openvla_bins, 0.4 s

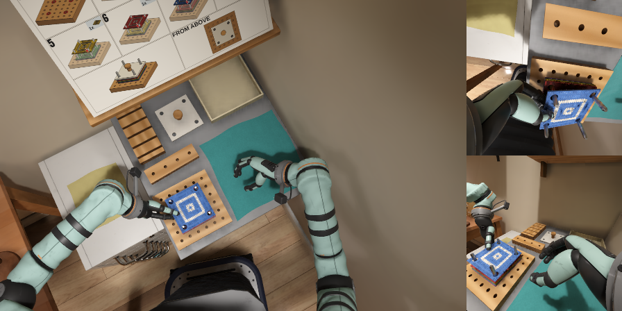R 25 65 1022, -54 52 66, -56 -81 18, 30, tips 13 18 105, 18 60 105, 4 61 105. L -159 157 1068, 95 19 23, 29 -35 -89, 0, tips 12 -32 104, 20 -44 105, 5 -46 105. Base. Camera 1147, 1 -22 -97

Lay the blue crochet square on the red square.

128 128 128 128 128 128 96 128 128 128 128 128 128 128 128 128 128 128 128 128 128 128 7 127 142 133 130 121 130 128 122 131 128 128 128
